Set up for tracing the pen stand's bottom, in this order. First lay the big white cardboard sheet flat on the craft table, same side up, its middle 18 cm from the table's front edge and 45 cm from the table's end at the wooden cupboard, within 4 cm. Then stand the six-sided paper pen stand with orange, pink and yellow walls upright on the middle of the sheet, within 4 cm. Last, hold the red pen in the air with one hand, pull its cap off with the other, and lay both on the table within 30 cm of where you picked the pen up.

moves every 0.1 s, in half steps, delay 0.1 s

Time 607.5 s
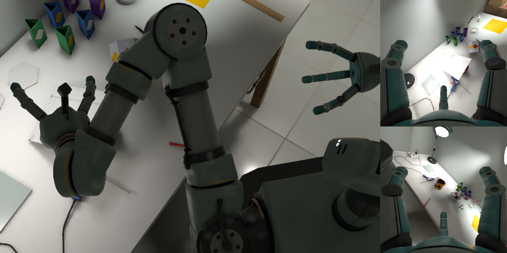C563 R586727393402519494494501600142t500418647i571541647m429541647e676774376 L448712366464547580583478550142t500582647i571459647m429459647e507664373

R500498498 L501498498
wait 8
Lt500499500i499501500m501500500
L502494491498498499500t500491500i492505500m508505500
L505490486492496500500t500488500i490506500m510506500
L513480476483490498500t500489500i490506500m510506500
L519472469475486498500t500492500i491505500m509505500
L527464458466480496500t500494500i490505500m510506500
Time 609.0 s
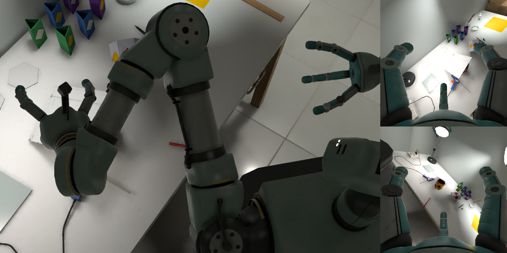C563 R585727393402519494494501600142t500418647i571541647m429541647e676774376 L449711364462551577582480554123t500570647i560466647m440465647e510665375

L531460451460476495500t500495500i490505500m510506500
L532456447457474494500t500495500i490505500m510505500
L532456445455474495500t500493500i490506500m510505500
L531454443455474495500t500492500i490506500m510506500
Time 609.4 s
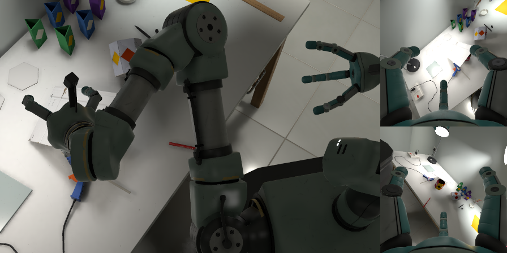C563 R586727394402519494494501600142t500418647i571541647m429541647e676774376 L453706357455566560574491566101t500563647i549471647m451472647e518670379

L531454443453474495500t500492500i490506500m510506500
L531456443453474495500t500492500i490506500m510506500
L531456443453474495500t500492500i490506500m510506500
L531456443453472495500t500491500i490506500m511506500
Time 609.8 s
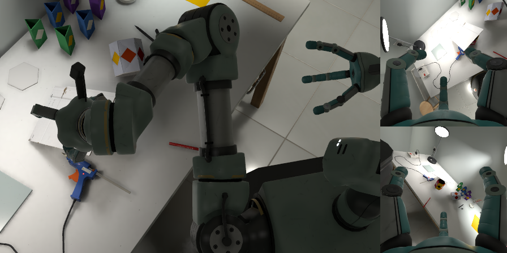C563 R586727393402519494494501600142t500418647i571541647m429541647e676774376 L458699348450579535565507576076t500553647i537478647m463478647e524674382

L532456445453472495500t500489500i489506500m511506500
L531458449453472495500t500488500i489507500m511506500e518532514
L530460454455474493500t500488500i489506500m510506500
L528466462455472493500t500487500i495503500m505503500
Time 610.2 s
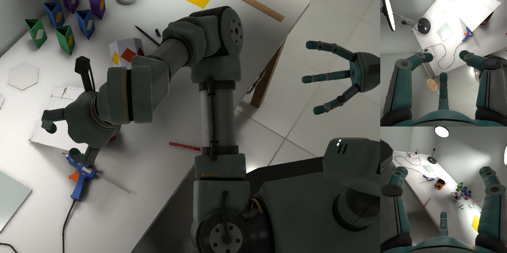C563 R586727393402519494494501600142t500418647i571541647m429541647e676774376 L462693339449586507554525581049t500540647i525486647m475485647e526678384

L528470471455472493500t500487500i496503500m505503500e488556519
L526474479455472493500i498501499m502501499e483568523
L525476486455472493500t500493497i488507495m512507495
L524478490455472493500t500496500i499501500m501501500
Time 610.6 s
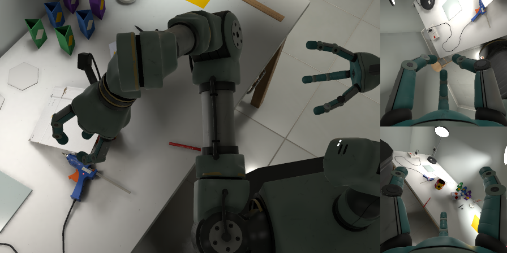C563 R586727393402519494494501600142t500418647i571541647m429541647e676774376 L467689334453586479543542580031t500526647i520489647m481489647e525686387

L524478490455470493500t500493498i493504497m507504497e473572517
R501496496 L524480490457470492500t500488496i489507494m511507494e468570514
L524480490457470492500t500500501i504498501m496498501e470568512
L523482492456470490500t500504502i507496503e480562509
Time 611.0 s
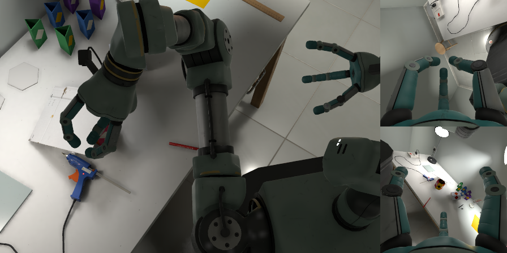C563 R586727394402519494494501600142t500418647i571541647m429541647e676774376 L471685332461579453533559573009t500516644i509495642m491495642e521696389

R499498496 L525482492458470490500e483554506
L528480495460468489500e489546505
L530480497462466489500
L533478500466462488500
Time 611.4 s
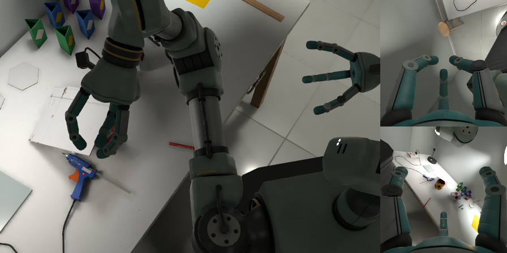C563 R586727393402519494494501600142t500418647i571541647m429541647e676774376 L476682331475568431525573563027t500522647i519490646m481489646e518704390

L534478504469458485500
L534478506471458484500
L535480508471456484500
L537480507471458484500
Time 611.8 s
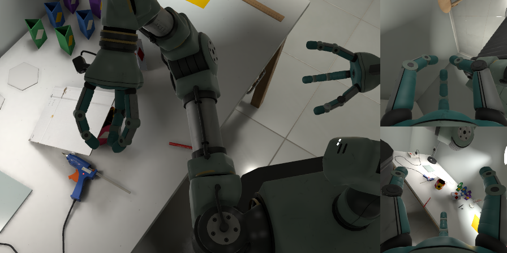C563 R586727393402519494494501600142t500418647i571541647m429541647e676774376 L482679331495556417518582555027t500522647i519489646m481489646e516707390

L536480505471456484500e487518499
L538480505473456484500
L538478505473456484500
L538480505473456484500
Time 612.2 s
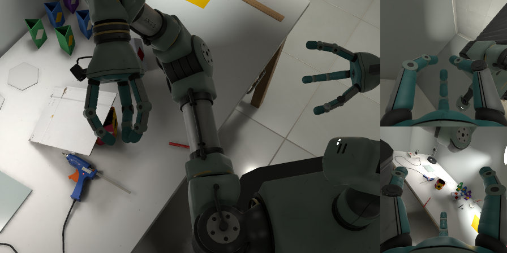C563 R586727393402519494494501600142t500418647i571541647m429541647e676774376 L488676333519542412513588545027t500522647i519489646m481489646e513710389

L538478505471458484500
L536480504471458484500
L538480505472456486500e467538492
L541484508476456485500e469538491
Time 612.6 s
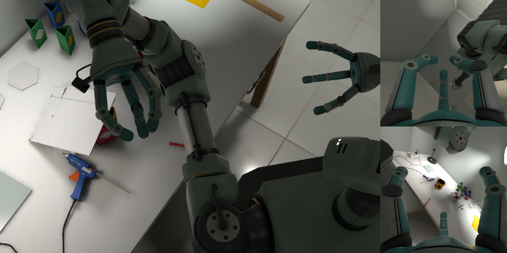C563 R586727393402519494494501600142t500418647i571541647m429541647e676774376 L495672334542527413512593534027t500522647i519489646m481489646e508715388

L545486516480454486500e471536491
L552494528487454489500e469536489
L560500541494452491500e466534488
L567508556501450494500e461538485
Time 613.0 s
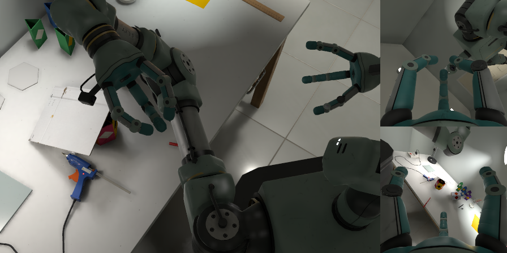C563 R586727393402519494494501600142t500418647i571541647m429541647e676774376 L502670337563514424511596527027t500522647i519489646m481489646e504720387

L573512562507448496500e447552476
L569516563510450498500e425556465
L563516556510456500500e415554457
L548514546508466500500e431548461
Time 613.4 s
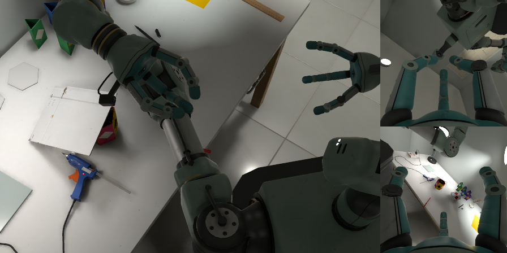C563 R586727393402519494494501600142t500418647i571541647m429541647e676774376 L514672347581514443506595531027t500522647i519489646m481489646e495727383

L535510533506476501500
L521504518
L512500507502492500500
L506498501500496500500
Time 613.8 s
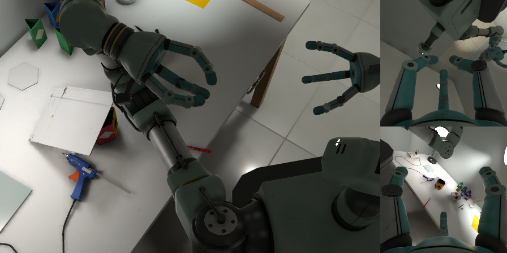C563 R586727393402519494494501600142t500418647i571541647m429541647e676774376 L519674353587516454501594535027t500522647i519489646m481489646e490730380

hold
hold
hold
hold
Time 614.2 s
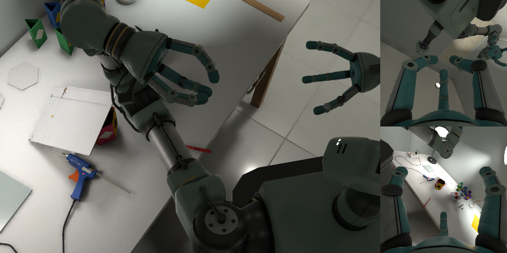C563 R586727393402519494494501600142t500418647i571541647m429541647e676774376 L520674354588516455501594535027t500522647i519489646m481489646e490730380

hold
L501496494
L502496491
hold
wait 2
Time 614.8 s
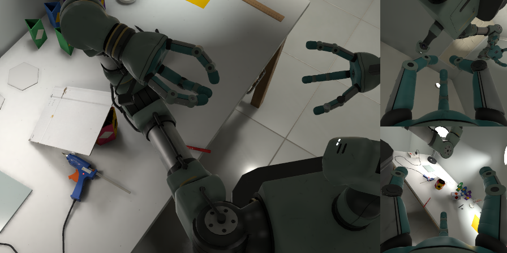C563 R586727393402519494494501600142t500418647i571541647m429541647e676774376 L520674353588516455501594535027t500522647i519489646m481489646e490730380

hold
L496504501502498501500
L489514507505494505500
L478534518511490512500e424522451
L466552529517484518500e380524416
L454570540524480523500e341522374
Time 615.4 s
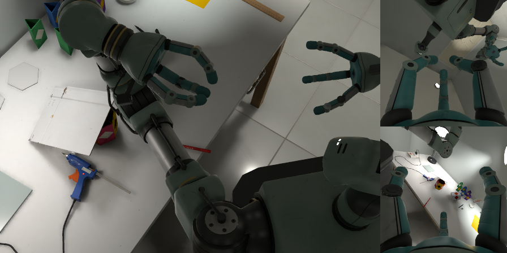C563 R586727393402519494494501600142t500418647i571541647m429541647e676774376 L519677355589520458497593538027t500522647i519489646m481489646e482732375

L446584546529478526500e327508343
L434592543532478529500e336490326
L427594537534480531500e355470320
L414592519537486532500e374448315
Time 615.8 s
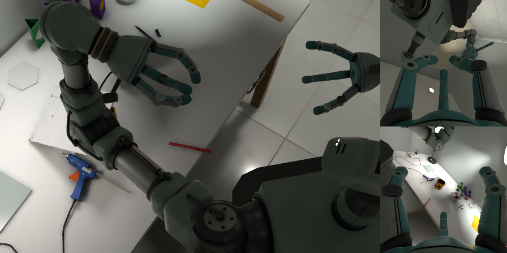C563 R585727393402519494494501600142t500418647i571541647m429541647e676774376 L510690363589537473480585549027t500522647i519489646m481489646e456733352

L404590505539492532500e398442319
L393586491541498533500
L387584483541500533500
L383584477544502535500
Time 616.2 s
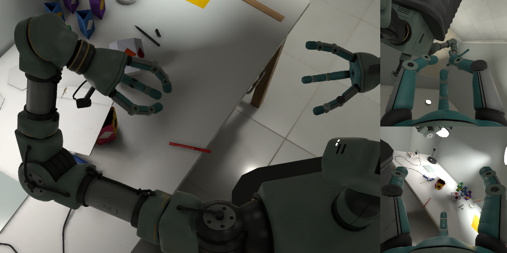C563 R585727393402519494494501600142t500418647i571541647m429541647e676774376 L495705365582555486465569564028t500522647i519489646m481489646e442724325

L383584475542504535500
L383584475542504535500
L385584475542506535500
L389586478542504535500
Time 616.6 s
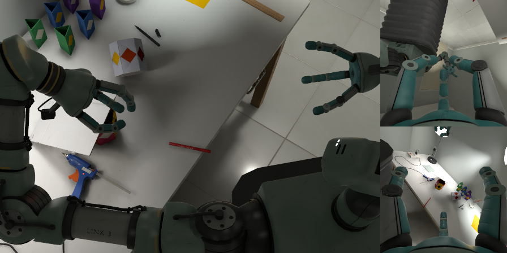C563 R585727393402519494494501600142t500418647i571541647m429541647e676774376 L476718363571570499456546577028t500522647i519489646m481489646e438717304

L396588480541502533500
L415590488540498529500
L433594496541492525500
L456600507543486522500
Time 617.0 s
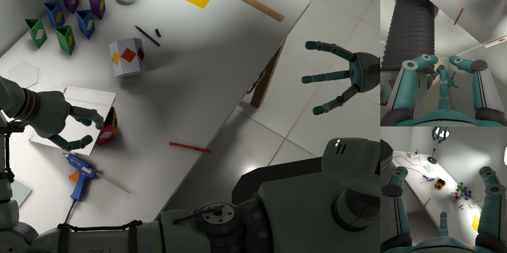C563 R585727393402519494494501600142t500418647i571541647m429541647e676774376 L460733361560579514451521585028t500522647i519489646m481489646e439708285

L475608516544482518500
L487614524545478516500
L495620528547476513500
L495622530547474513500
